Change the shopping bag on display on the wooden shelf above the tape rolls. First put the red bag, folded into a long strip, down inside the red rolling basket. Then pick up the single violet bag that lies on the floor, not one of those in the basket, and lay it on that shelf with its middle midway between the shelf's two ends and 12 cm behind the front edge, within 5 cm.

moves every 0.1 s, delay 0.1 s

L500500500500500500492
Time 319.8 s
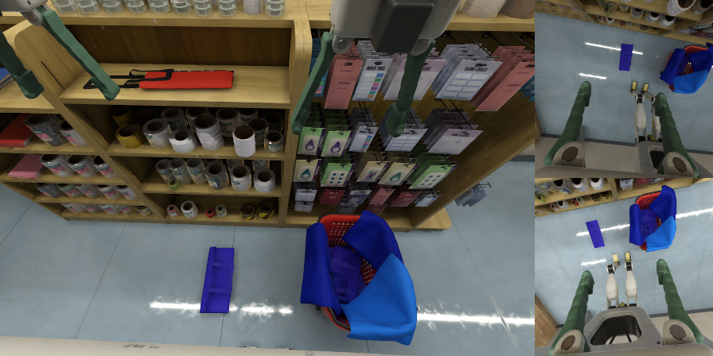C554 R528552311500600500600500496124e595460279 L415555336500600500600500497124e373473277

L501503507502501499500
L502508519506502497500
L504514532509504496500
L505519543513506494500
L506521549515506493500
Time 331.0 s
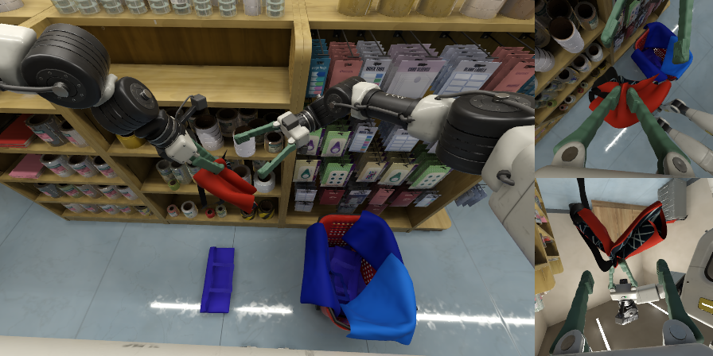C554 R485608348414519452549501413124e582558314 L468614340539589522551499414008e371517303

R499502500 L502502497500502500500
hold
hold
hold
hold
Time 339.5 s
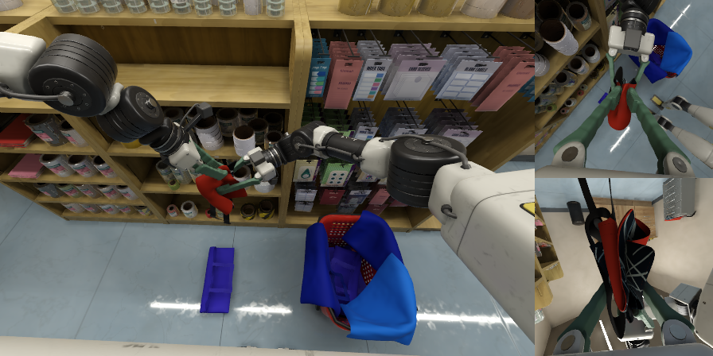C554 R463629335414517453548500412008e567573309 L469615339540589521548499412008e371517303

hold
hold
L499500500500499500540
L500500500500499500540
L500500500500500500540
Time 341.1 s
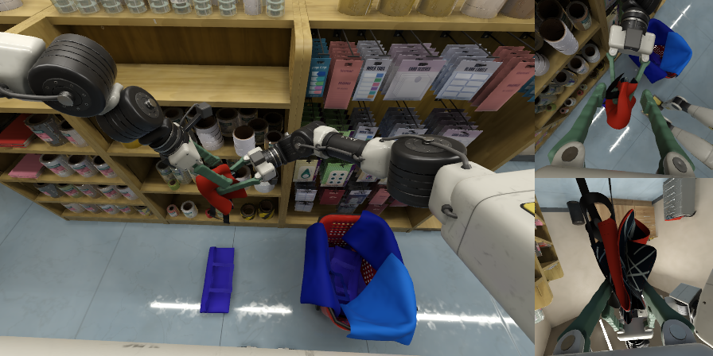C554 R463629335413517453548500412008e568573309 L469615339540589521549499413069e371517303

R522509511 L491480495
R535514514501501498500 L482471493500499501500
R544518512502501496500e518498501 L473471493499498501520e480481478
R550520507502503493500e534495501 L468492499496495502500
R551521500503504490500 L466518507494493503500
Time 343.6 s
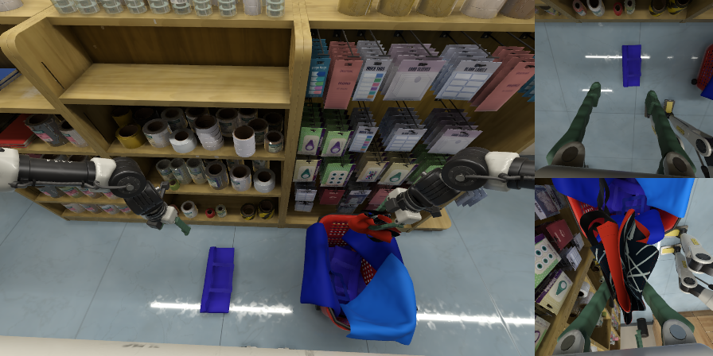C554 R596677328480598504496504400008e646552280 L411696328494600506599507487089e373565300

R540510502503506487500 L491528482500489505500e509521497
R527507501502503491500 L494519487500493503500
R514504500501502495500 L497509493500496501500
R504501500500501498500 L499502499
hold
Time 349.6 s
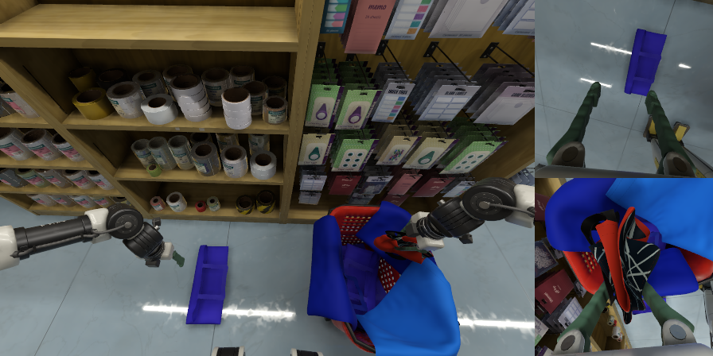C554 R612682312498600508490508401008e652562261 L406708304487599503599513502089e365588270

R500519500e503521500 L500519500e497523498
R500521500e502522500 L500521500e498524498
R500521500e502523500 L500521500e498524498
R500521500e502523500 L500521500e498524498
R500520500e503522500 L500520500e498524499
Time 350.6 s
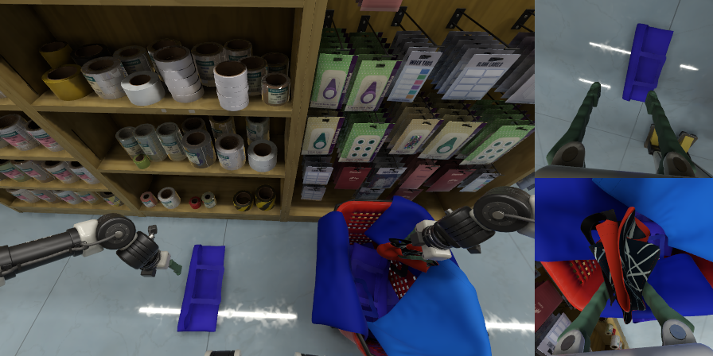C554 R611680305498600508490508401008e655562253 L406706297487599503599513502089e362590261

R500520500e503523500 L500520500e497525498
R500520500e503523499 L500520500e497525498
R500519500e503523499 L500519501e497525498
R500518500e503523499 L500519500e497525498
R500518501e503523499 L500519500e497525498
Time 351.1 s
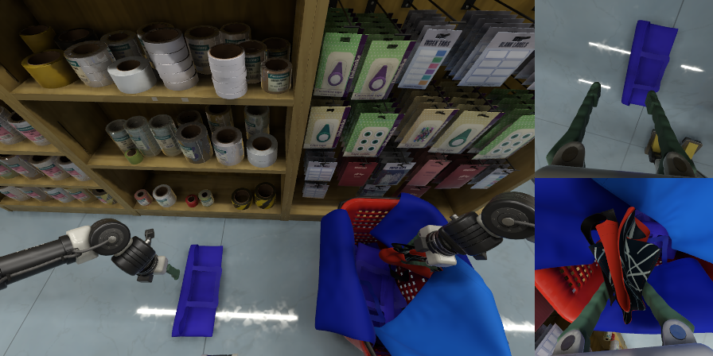C554 R611678300498600508490508401008e656562249 L406704292487599503599513502089e361591255

R500519501e503523499 L500519501e498525497
R500518500e503522499 L500517501501500500500e498524497
R500514500501500500500e504520499 L500514500e497523497
R500511501e504517498 L500511501e498521498
R500508501e502513498 L500508501e500515497
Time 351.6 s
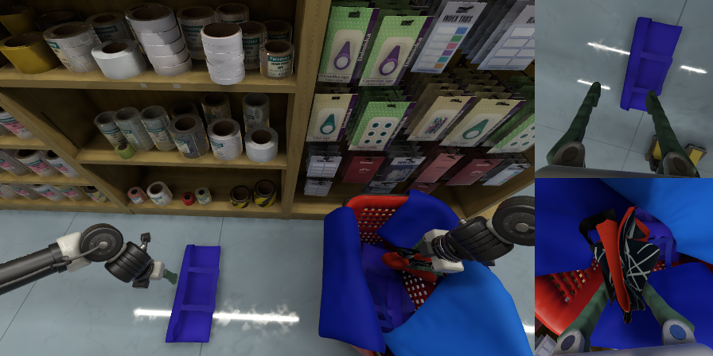C554 R611674296498600509490508401008e658561244 L406700288487599504599513502089e359591249

R500505500e500508498 L500505500e501510495
Re500505498 Le502506495
hold
hold
hold
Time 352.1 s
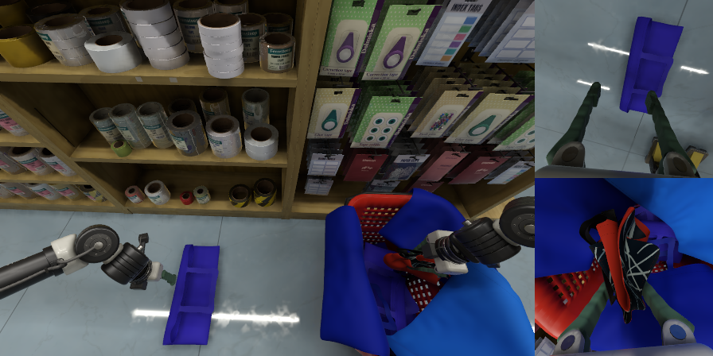C554 R611673296497600509490509401008e658561242 L406699288487599504599513502089e360591247

L500501500
hold
R500504500e500507498 L500505500e502509494
R500512500e500518496 L500512499e504522488
R500519499e500527496 L500519498e505531486
R500524500e500531496 L500524500e506534486
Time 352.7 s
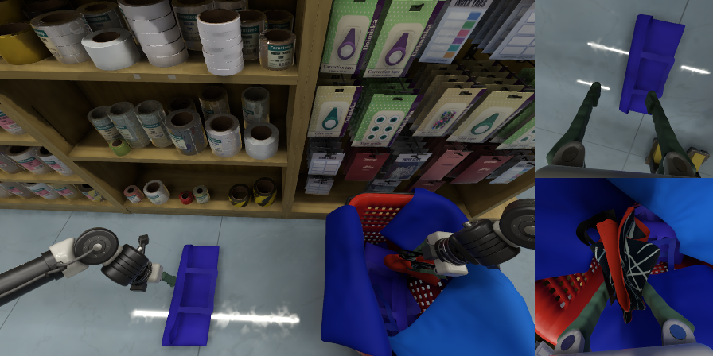C554 R611674294497600509490508401008e658563239 L406700286487599504599513502089e361595241

R501526501e499531496 L500526501e507534486
R501524501e499528497 L500524501e507530487
R500520500e499524497 L499520501e505525490
R500518500e499521497 L500518501e505523490
R500517501e499521497 L500518500e507523488
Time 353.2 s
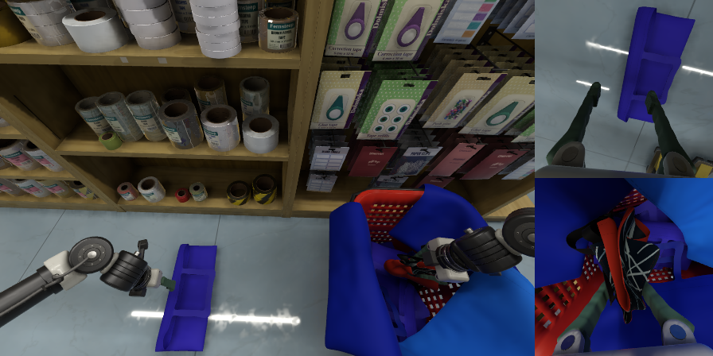C554 R611676291497600509490508401008e657567234 L406702283487599504599512502089e364600232

R500514500e499519497 L500515499e508522487
R499509499e499513497 L500508499e508516487
Le506508491
R500500500
hold
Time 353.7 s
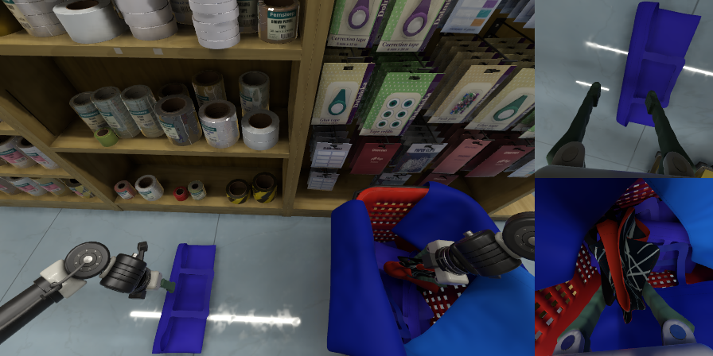C554 R611676290497600509490509401008e657569233 L406702282487599504599513502089e367604226

L500501501
hold
L500500500
R500501500
R500507500
R500514499500501500500
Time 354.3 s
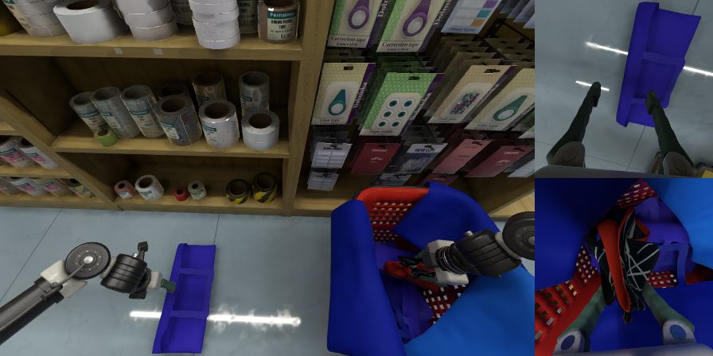C554 R611677291497600509490509401008e656570233 L406702282487599504599513502089e367604226

R501522499
R501527499
R500523499
R500515499501501499540
R500507499500500499540
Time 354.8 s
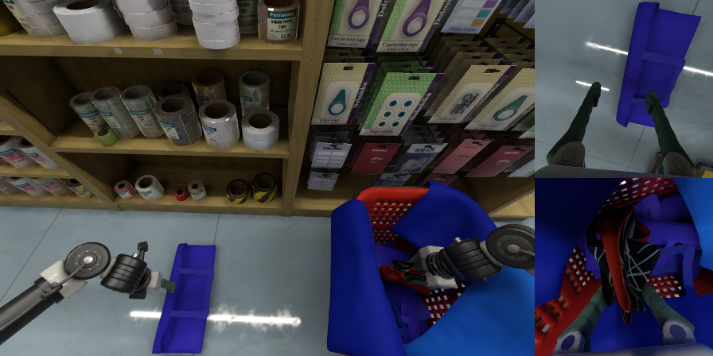C554 R611688290498600509489508401008e654576232 L406702282487599504599513502089e367604226

R500502500500500500540
R500500501500500500540
R500500499500500500532
hold
hold
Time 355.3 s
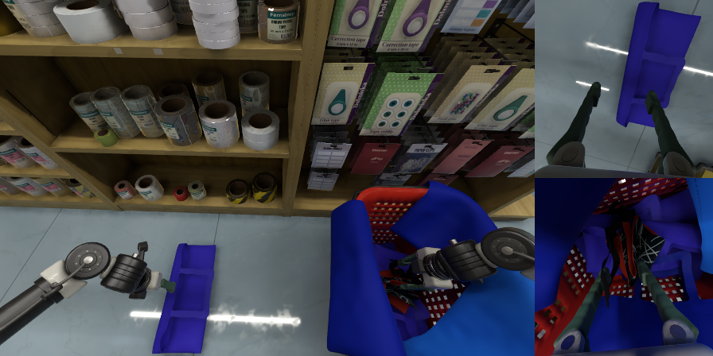C554 R611689290498600509489508401065e653576232 L406703282487599504599513502089e367604226

hold
hold
hold
hold
hold
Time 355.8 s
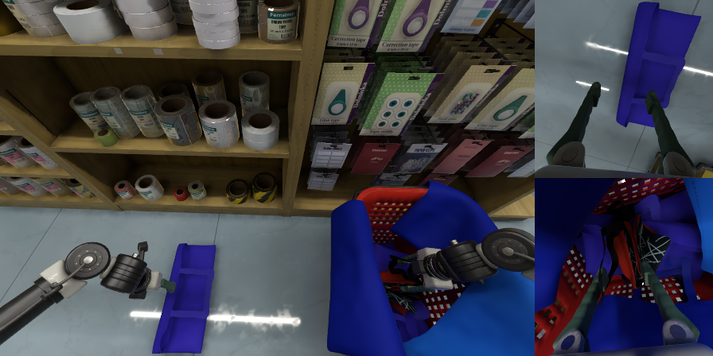C554 R611689290498600509489508401065e653576232 L406703282487599504599513502089e367604226

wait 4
R500492504504500500500 L500501500
R499482507508500500500 L500503500
R498472510512500500500 L500504500
R498465513515500499500 L500505500
R498458514516500499500 L501506500
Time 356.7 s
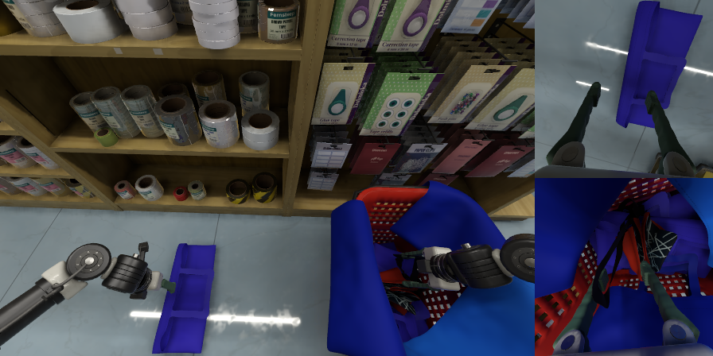C554 R611678294499597525489525404065e659568226 L406704282487599504599513502089e367604226

R498455514516500500500 L501507500
R498453515514500500500 L500507501
R498453515512500500500 L500508501
R498453514510500500500 L500508500
R499453514508500500500 L500507500
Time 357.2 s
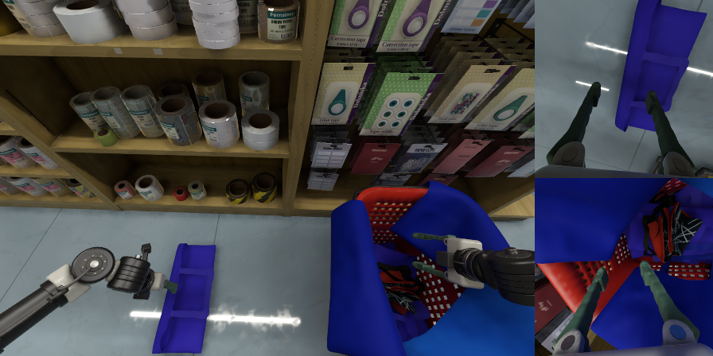C554 R610652302500588548489548413065e665552219 L406708283487599504599513502089e368605226

R499453514507500500500 L500506500
R499453514507500500500 L501505500500501500500
R499454513506500500500 L501504500
R499457512506500500500 L500504500
R499467509505500500500 L500503500
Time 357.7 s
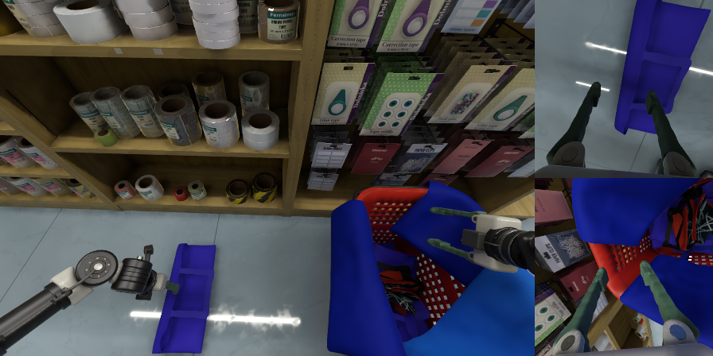C554 R609626309500581559489559420065e668541218 L406711283487599504599513501089e369605226

R500479506503500500500 L500502500
R500490504
hold
hold
hold
hold
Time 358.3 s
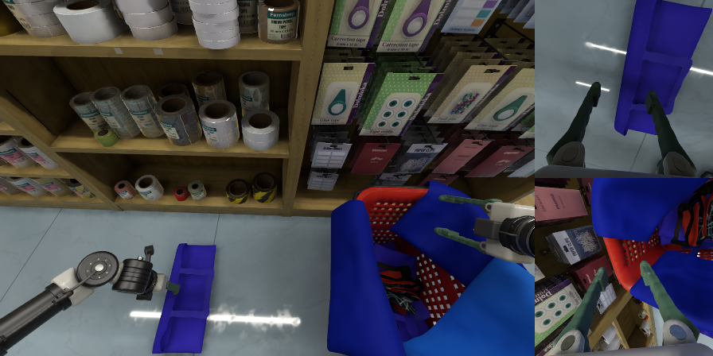C554 R609621311500579561489561421065e668539218 L406712283487599504599513501089e369605226

hold
L500510501
L500521501501501500500
L500528501
L500531501
L500532501
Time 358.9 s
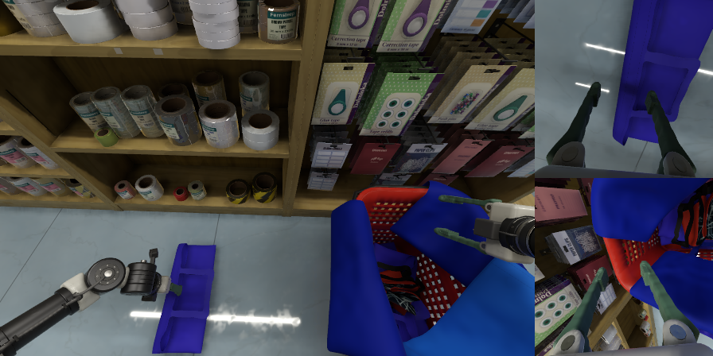C554 R609621311500579561489561421065e668539218 L406723283487599504599513501089e372607228

L500530500e511506509
L500525499
L499519500
L501510500500501500500
hold
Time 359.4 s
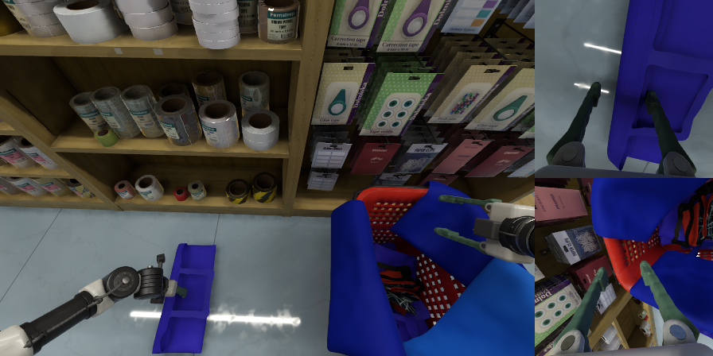C554 R609621311500579561489561421065e668539218 L406736283487599504599513500089e377610231

L500500500
L500500500500500500460
L500500500500500500460
L500500500500500500460
L500500500500500500460
L500500500500500500460
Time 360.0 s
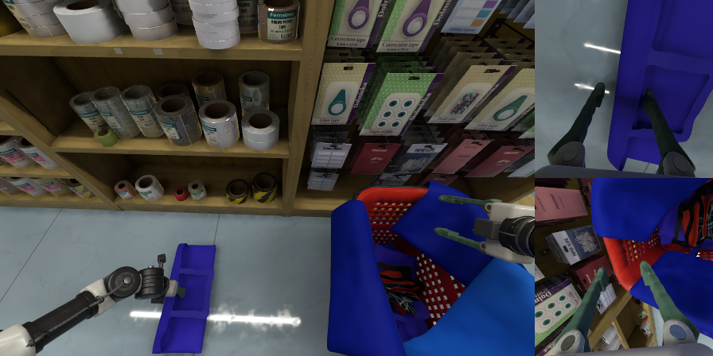C554 R609621311500579561489561421065e668539218 L406736283487599505599513500061e377610231

L500500500500500500460
L500500500500500500461
hold
hold
hold
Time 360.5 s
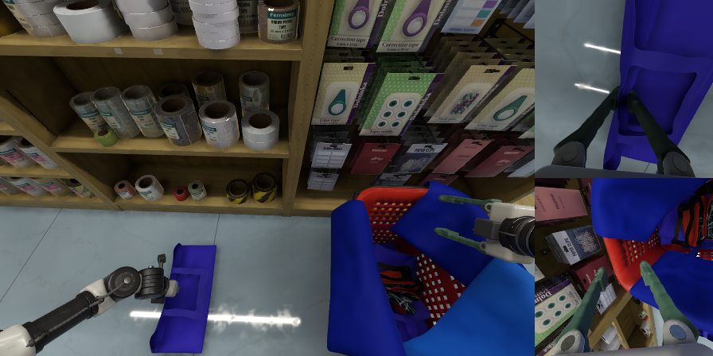C554 R609621311500579561489561421065e668539218 L406736283487599505599513500002e377610231

hold
hold
R500499500 L500499500
R500497500 L500497500
R500494500e500495499 L500495499e501498493
R500491500e500493499 L500492499e503496490
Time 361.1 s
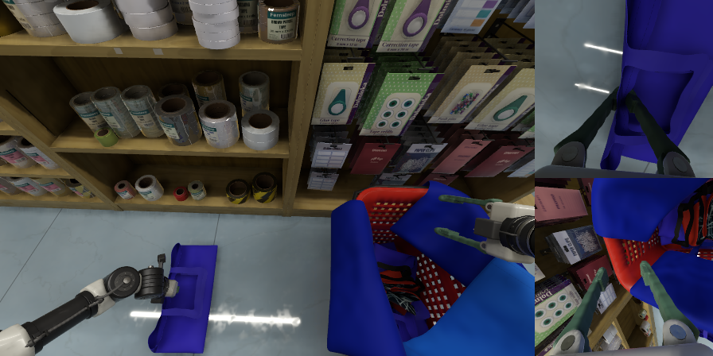C554 R609620311500579561489561421065e668538218 L406735283487599505599513500002e377610230

R500488500e500493498 L500488500e502494491
R499485499e500492498 L500484501e502491492
R499482499e499489498 L500481500e502487492
R500478500501500500500e499487498 L500478500e502485492
R500475500e499486498 L500475501e501484491
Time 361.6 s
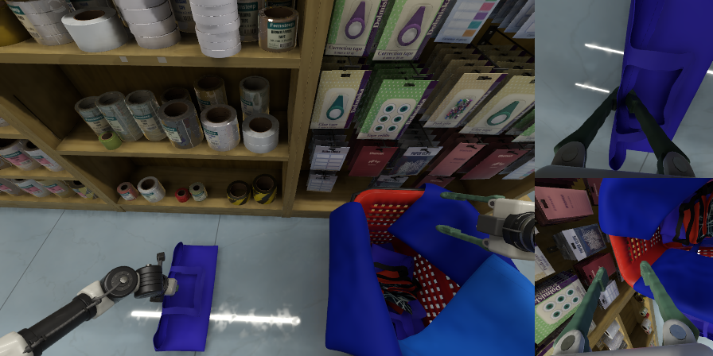C554 R609618312500579561489561422065e668539219 L406733285487599505599513500002e378610227

R500473500e499486499 L500474501e501483491
R500476501e499487499 L500477501e503483494
R500479500e498487499 L500479501501499500500e503482495
R500480500e498486498 L500480501e504481495
R500479500e498486498 L500479501e505481496
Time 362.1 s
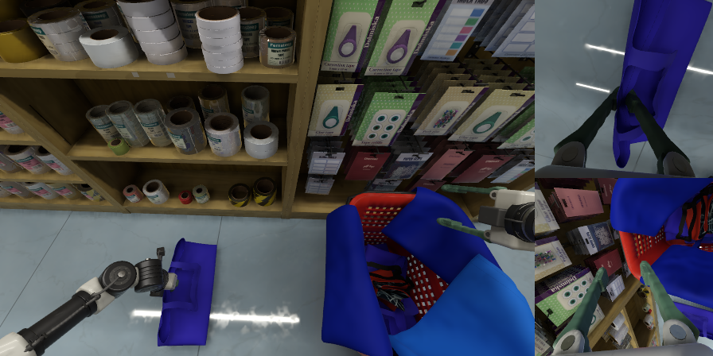C554 R609615315500579562489561422065e667542221 L406730288487599505599513501002e380611226

R500479500e498485498 L500479500e505481497
R500479500e498485498 L500479500e504480497
R500480501e498485497 L500480501e505480498
R500479501e498485497 L500479501e505480498
R500480500e498484497 L500480500e505479498
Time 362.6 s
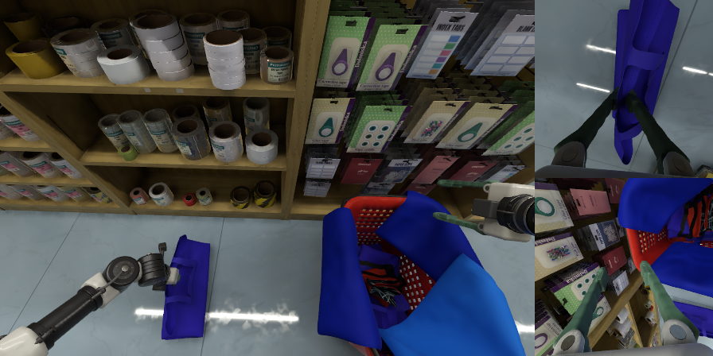C554 R609616320500579562489562422065e666546224 L406732293487599505599513501002e382613229

R500479499e498483497 L500479500e505479497
R500480500e498484497 L500479500e505479498
R500479500e498484497 L500479500e504479498
R500479500e498484497 L500480500e504479498
R500480500e498483497 L500480500e505479498
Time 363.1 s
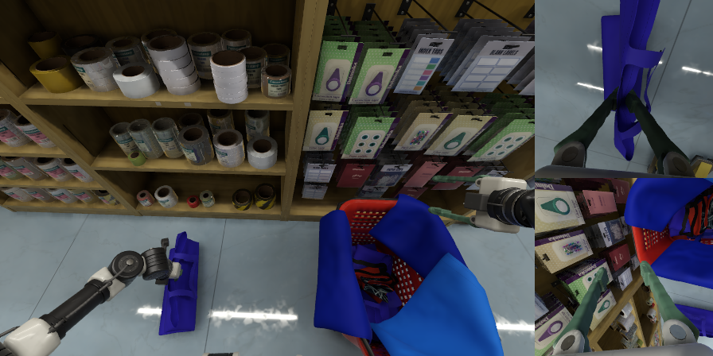C554 R609618325500579562489562422065e665550227 L406733298487599506599513501002e385615232

R500481500e498483497 L500481500e505479499
R500481500e498484497 L500481500e505479499
R500480500e498483497 L500479500e504479498
R500480500e498482497 L500479500e504479498
R500479500e498482498 L501479500e504479498
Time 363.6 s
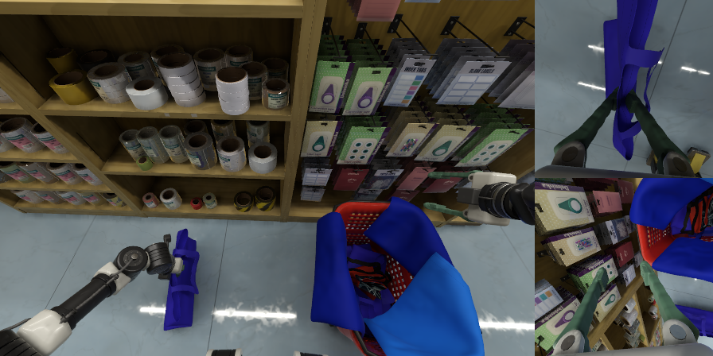C554 R609620329500579562489562422065e664554230 L406735302487599506599513501002e388616236

R500480500e498483498 L501480500e504480499
R500480500e498483498 L500480500e503480498
R500480501e498484498 L500480500e503480498
R500480500e498483498 L500480500e503480498
R500480500e499482498 L500480500e503481498
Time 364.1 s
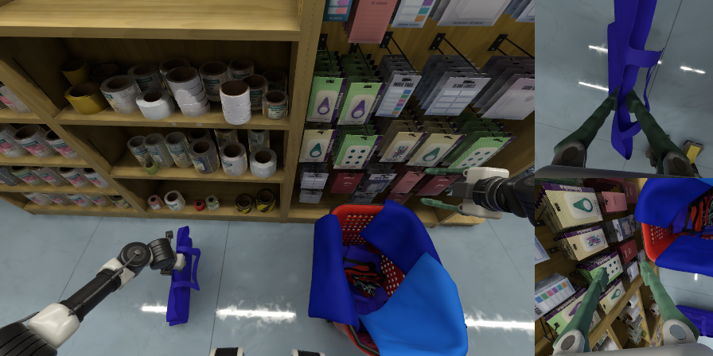C554 R610621333500579562489562422065e663557233 L407736306487599506599513501002e390618239

R500480500e499483499 L500479500e503481497
R500480500e498483499 L500480500e503481497
R500480500e498483499 L500481500e503481498
R500480500e499483499 L500480500e502481498
R500481500e499483499 L499480500e502482498
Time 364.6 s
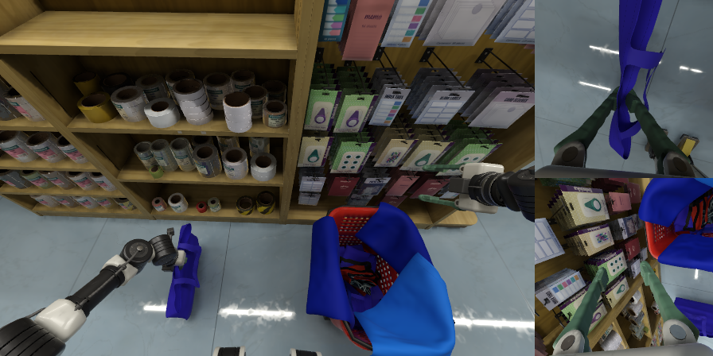C554 R610622336500579562489562422065e662559236 L407737309487599506599513501002e391619240

R500481500e499483500 L499481499e502482498
R500480500e499483500 L500480499e503482497
R500480500e499482500 L500480499e503482498
R500479500e499482500 L500479500e503482498
R500480500e499483500 L500480500e503482497
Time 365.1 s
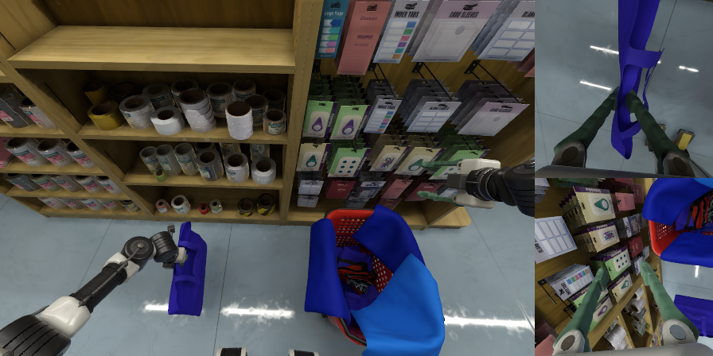C554 R610622339500579562489561422065e662560238 L407737312487599505599513501002e393619242

R500482500e499484499 L501482499e504482498
R500486500e498484498 L501485499e505482500
R500488500e499486498 L500488500e505485500
R500492500e499491499 L500492499499500500500e504491499
R500495500e499496500 L500495498e503497497
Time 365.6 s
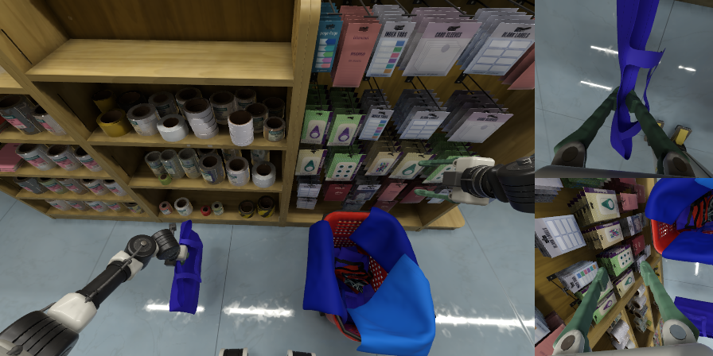C554 R610624341500579562489561422065e661563240 L407739314487599505599513501002e395621244

R500498500 L500497499e502499497
hold
hold
hold
hold
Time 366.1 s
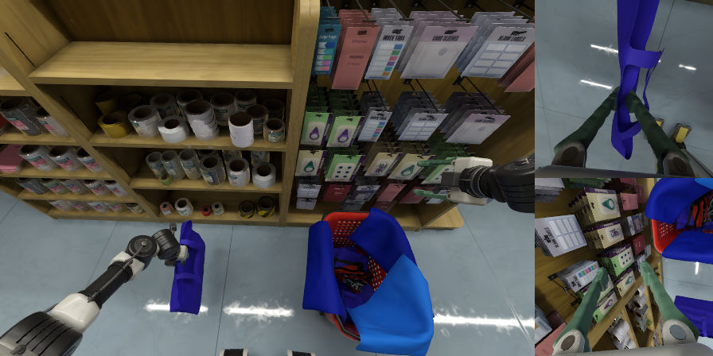C554 R610624341500579562489561422065e661563240 L407739313487599504599513500002e396622243

hold
hold
hold
hold
hold
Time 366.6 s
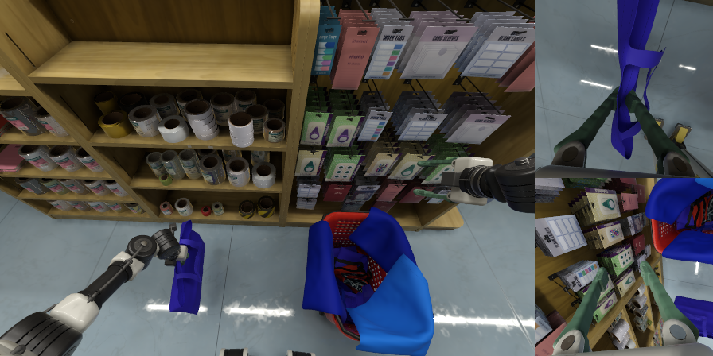C554 R610624341500579562489561422065e661563240 L407739313487599504599513501002e396622243

hold
hold
L501487507504504501500
L502472514507507501500
R500499499 L503459520510510501500
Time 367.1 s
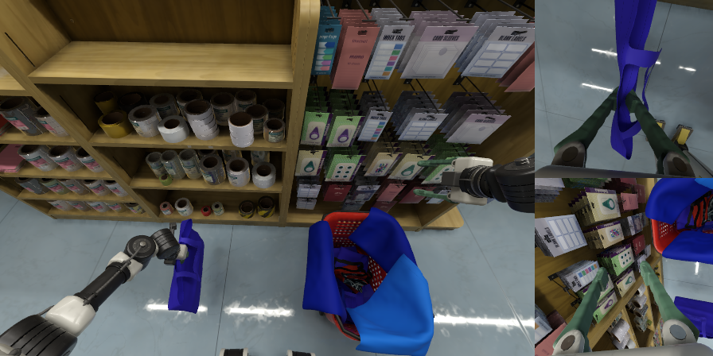C554 R610624341500579562489561422065e661563240 L408733316486598511599514496002e392621240

L504451525513512501500
L505447527514513502500
L505447527514514502500
L505447528514514502500
L505446528514514502500
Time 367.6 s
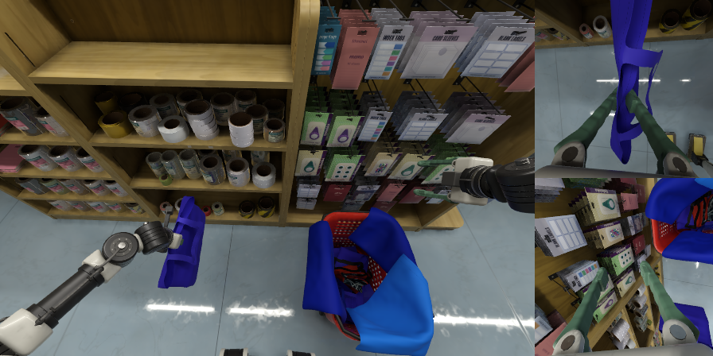C554 R610624341500579562489561422065e661563240 L410704331489592538595521476002e376614234

L505446527514514501500e469479502
L505446526514514501500e470478504
L505446526514513502500e475479504
L505446525513513502500e479480504
L505445525512512501500e480480506
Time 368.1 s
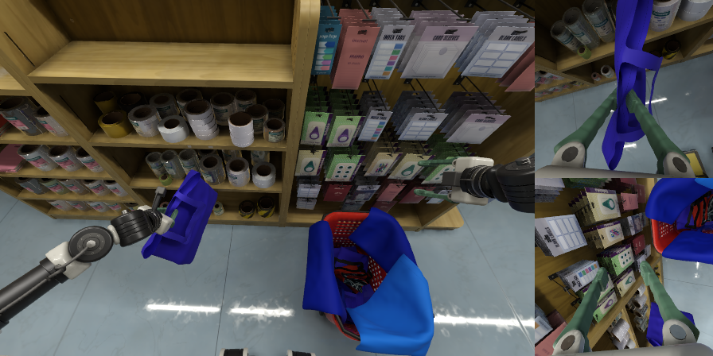C554 R610623341500579562489562422065e661563240 L413674345498579562585533460002e362603236

L505444524511512501500
L505444522509512502500
L505444520508511503500
L504444519507510503500
L504444519507510502500
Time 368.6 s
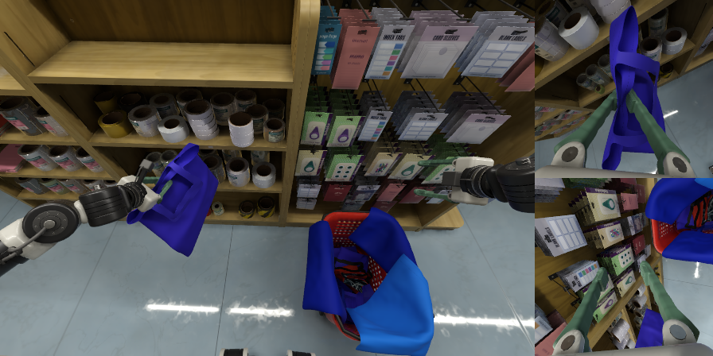C554 R610623341500579562489561422065e661563240 L416643357510567574574544450002e353592242

L504444518505510502500e488476521
L504444516504509503500e490474525
L504443515503509504500
L504443514502508504500
L504444513501507504500
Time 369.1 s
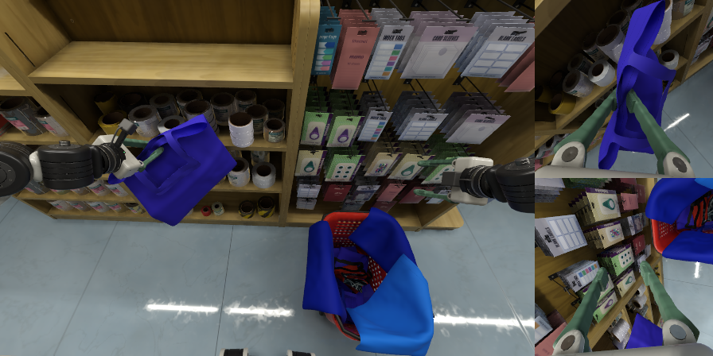C554 R610624341500579562489561422065e661563240 L418612366519562576562553442002e349580255

L503444512501507504500
L503446511500506504500
L502449509498505504500
L502455508498504504500
L503462506498504504500
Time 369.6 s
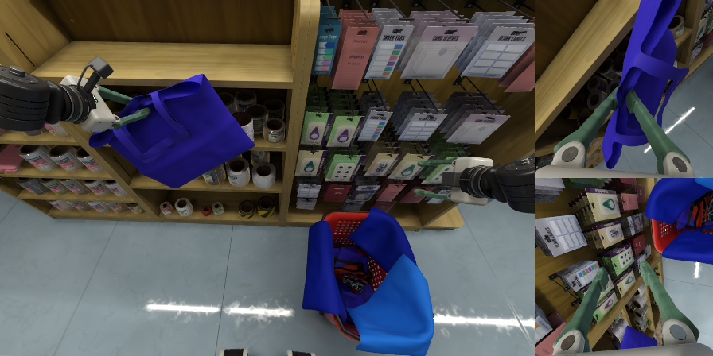C554 R610624341500579562489561422065e661563240 L419583371522564574551557436002e352565274

L502466505498503503500e502466521
L502467505499503503500e497458514
L502466505499504503500e496456510
L502466505499503503500e497456508
L501466505499503503500e500457507
